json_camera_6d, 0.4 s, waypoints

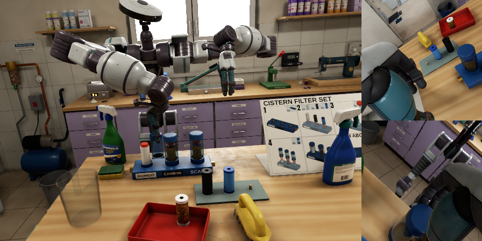R -111 65 1131, 7 95 31, -26 -28 92, 68, tips 21 14 154, 30 101 155, 6 102 155. L 198 -135 1122, 6 95 30, -3 -30 95, 46, tips 21 -25 153, 30 -91 155, 6 -91 154. Base. Camera 522, -7 -95 -31
{"right": {"position": [-0.111, 0.065, 1.131], "rotation": [-0.962, 0.142, -0.232, -0.264, -0.283, 0.922], "gripper": 0.068, "thumb": [0.021, 0.014, 0.154], "index": [0.030, 0.101, 0.155], "middle": [0.006, 0.102, 0.155]}, "left": {"position": [0.198, -0.135, 1.122], "rotation": [-0.998, 0.064, -0.015, -0.034, -0.303, 0.952], "gripper": 0.046, "thumb": [0.021, -0.025, 0.153], "index": [0.030, -0.091, 0.155], "middle": [0.006, -0.091, 0.154]}, "base": [0.000, 0.000, 0.000]}

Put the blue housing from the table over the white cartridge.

{"right": {"position": [-0.111, 0.065, 1.131], "rotation": [-0.962, 0.142, -0.232, -0.264, -0.282, 0.922], "gripper": 0.055, "thumb": [0.021, 0.020, 0.154], "index": [0.030, 0.094, 0.155], "middle": [0.006, 0.094, 0.155]}, "left": {"position": [0.198, -0.135, 1.122], "rotation": [-0.998, 0.064, -0.015, -0.034, -0.304, 0.952], "gripper": 0.046, "thumb": [0.021, -0.024, 0.153], "index": [0.030, -0.091, 0.155], "middle": [0.006, -0.091, 0.154]}, "base": [0.000, 0.000, 0.000]}
